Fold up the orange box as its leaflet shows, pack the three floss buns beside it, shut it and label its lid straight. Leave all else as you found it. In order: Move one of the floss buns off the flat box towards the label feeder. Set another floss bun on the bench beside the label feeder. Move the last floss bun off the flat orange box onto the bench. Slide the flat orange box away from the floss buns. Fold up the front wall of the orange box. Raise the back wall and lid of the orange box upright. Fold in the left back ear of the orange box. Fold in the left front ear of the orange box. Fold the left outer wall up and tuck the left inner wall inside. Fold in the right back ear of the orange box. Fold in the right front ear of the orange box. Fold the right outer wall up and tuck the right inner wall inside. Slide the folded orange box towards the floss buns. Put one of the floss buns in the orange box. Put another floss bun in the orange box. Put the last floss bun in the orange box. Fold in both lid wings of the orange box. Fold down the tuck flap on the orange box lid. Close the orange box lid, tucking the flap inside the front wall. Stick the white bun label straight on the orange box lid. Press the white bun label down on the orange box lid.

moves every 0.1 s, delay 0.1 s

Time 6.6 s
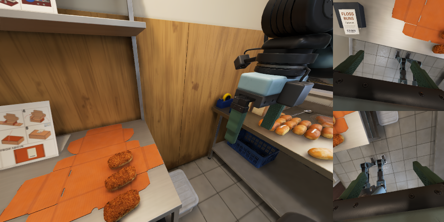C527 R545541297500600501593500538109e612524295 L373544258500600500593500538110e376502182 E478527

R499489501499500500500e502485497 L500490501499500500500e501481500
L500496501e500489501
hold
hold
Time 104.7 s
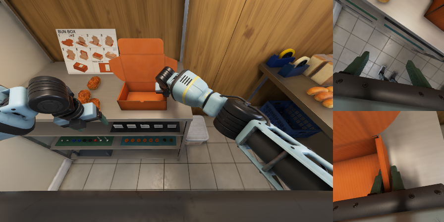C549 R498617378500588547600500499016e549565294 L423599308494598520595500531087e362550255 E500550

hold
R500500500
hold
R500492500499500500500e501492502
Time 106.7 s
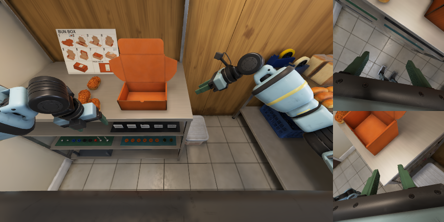C549 R542586351432570522539509592043e615569271 L423599309494598520595500531087e362550255 E500550

R546494471509468510500
R532496479506477507500
R514499491
R502501498500497501500
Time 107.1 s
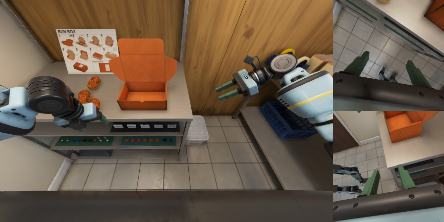C549 R558583340420560501501500600043e619570267 L423599309494598520595500531087e362550255 E500550

hold
R500501501
hold
hold
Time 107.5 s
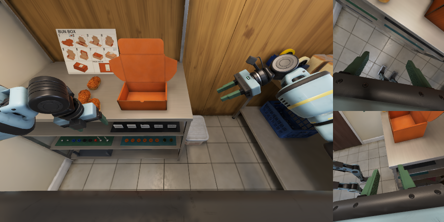C549 R558583340420560500500500600043e619570267 L423599309494598520595500531087e362550255 E500550

hold
R500500500
R500500499 L500499499
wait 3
B502501500
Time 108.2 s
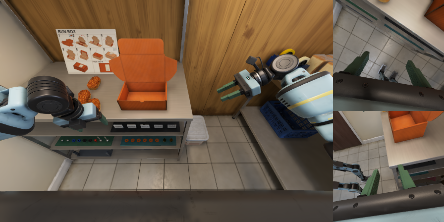C549 R558583340420560500500500600043e619570267 L423599308494598520595500531087e362550255 E500550

B508505500
B519511500
R499501502 L498502502 B532518500
B543525500
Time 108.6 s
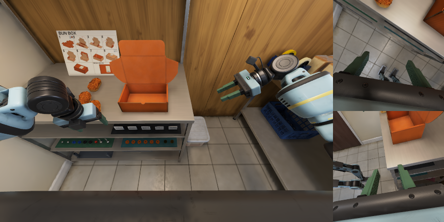C549 R558583340420560501500499600043e619570268 L423599309494598521595500531087e361550256 E500550

B549529500
B552531501
B552530501
B549528500
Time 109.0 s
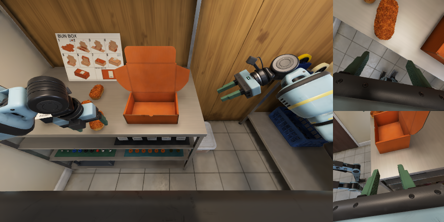C549 R558583340420560500500500600043e620570267 L423599308494598520595500531087e362550255 E500550

B543525500
B534520500
B523513500
B511506500
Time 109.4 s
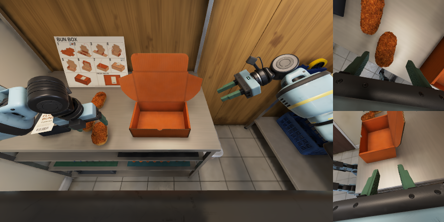C549 R558584340420560500500500600043e620570266 L423600308494598520595500530087e362550254 E500550

hold
hold
hold
hold
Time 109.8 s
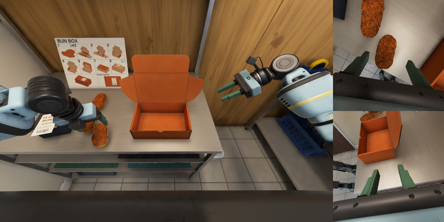C549 R558583340420560500500500600043e619570267 L423599308494598520595500531087e362550255 E500550

hold
hold
hold
L498512500
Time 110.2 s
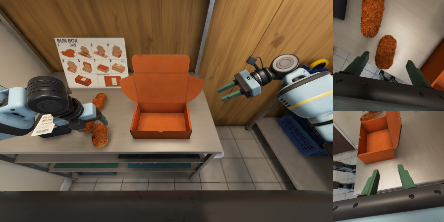C549 R558583340420560500500500600043e619570267 L423600308494598520595500531087e362550255 E500550

L497525500
L496530499
L496529499500500500490
L497530499
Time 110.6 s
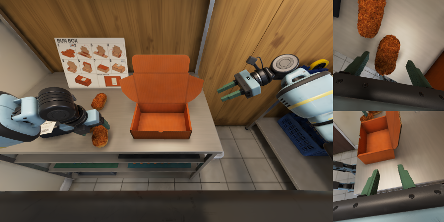C549 R558583340420560500500500600043e619570267 L421611308494598520595500531082e361554253 E500550

L499528500500500500465
L500518500
L500507500
L500502500
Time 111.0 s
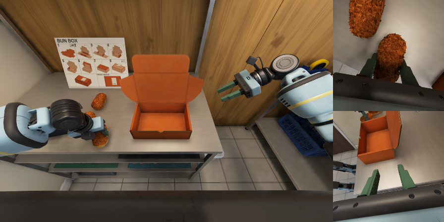C549 R558583340420560500500500600043e619570267 L421618308494598520595500531048e362557253 E500550

L500502500
L500502500
L500502500
L500502500
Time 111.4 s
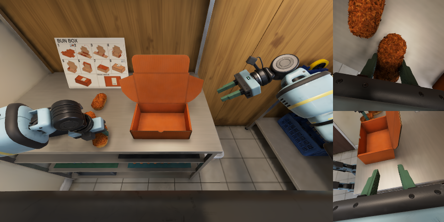C549 R558583340420560500500500600043e619570267 L421619308494598520595500531048e362557253 E500550

L500500500
L501485498
L502470496
L501475496
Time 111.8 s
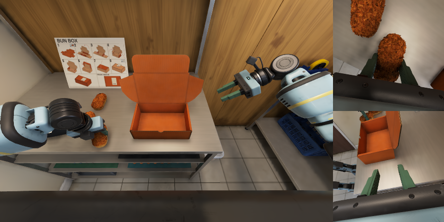C549 R558583340420560500500500600043e619570267 L422611307494598520595500531047e361555253 E500550

hold
hold
hold
L519478504e509493519
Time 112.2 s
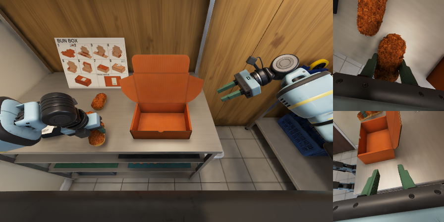C549 R558583340420560500500500600043e619570267 L422610307494598519595500531047e361555252 E500550

L539457509500501500500
L552458513500503500500
L558474513500504500500
L563487515500506500500
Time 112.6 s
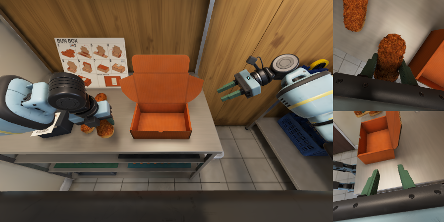C549 R558583340420560500500500600043e619570267 L441596311494598520596500527047e373552271 E500550

L567496515500507500500e553501547
L568500516500508500500e556499541
L570500516500509500500e559500536
L569500516500508500500e561500530
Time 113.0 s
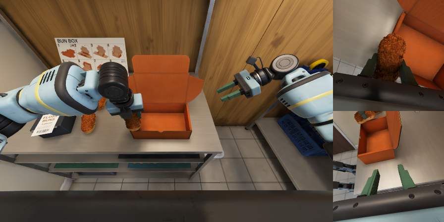C549 R558584340420560500500500600043e619570267 L470595318496598520599501516047e398553289 E500550

L569500516501508499500e562499524
L568500515501508499500e561497518
L566502515500508499500
L555509513500507500500
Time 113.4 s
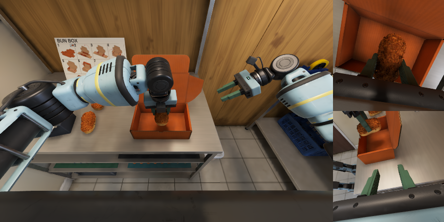C549 R558583340420560500500500600043e619570267 L502595325499598520600500503047e425551297 E500550

L541519510501506500500
L522535506
L506545503
L499547501e498522495
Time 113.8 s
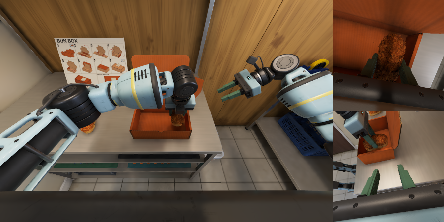C549 R558583340420560500500500600043e619570267 L511608326500598521600501499047e436558297 E500550

L498538501500500499517e498516496
L499522500
hold
hold
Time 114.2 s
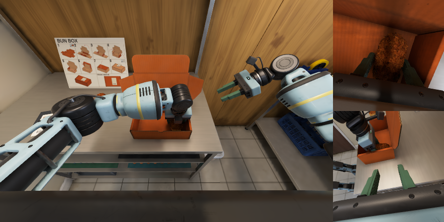C549 R558584340420560500500500600043e619570267 L511619327500598521600500499064e436563296 E500550

hold
hold
L500474500
L500449500
L496440500
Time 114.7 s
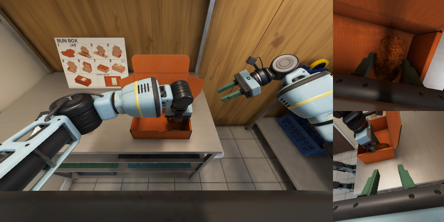C549 R558583340420560500500500600043e619570267 L511608327501598521600499499064e436558297 E500550

L487451499500499500504e489474504
L468469501500497500500e471483501
L449488501500495500503e455494497
L438500500499494500500
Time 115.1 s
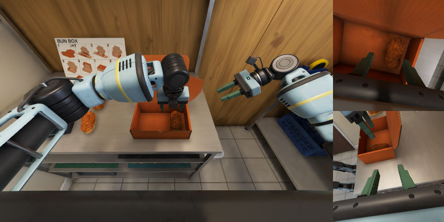C549 R558584340420560500500500600043e619570267 L494594327499598521600500504072e424551297 E500550

L436501500500494500503
L437501500500494501500
L438501501500494501504e449499480
L437501501499494500500e449497476
